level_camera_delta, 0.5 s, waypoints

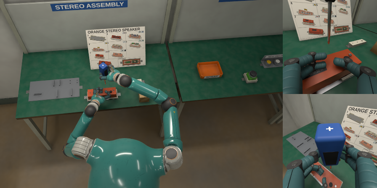R -171 1348 968, -61 50 62, 70 -3 71, 35, tips 0 -25 144, 12 27 147, -12 27 146. L -179 1520 935, 27 37 89, 96 1 -29, 14, tips 0 16 129, 12 -15 131, -12 -15 130. Base. Camera 1591, 4 86 51, 100 -5 0

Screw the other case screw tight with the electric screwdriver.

R556514471500500500485t500535483i500467487m500467486 L499505501499500500501t500500500i500499499m500497503 B500500500
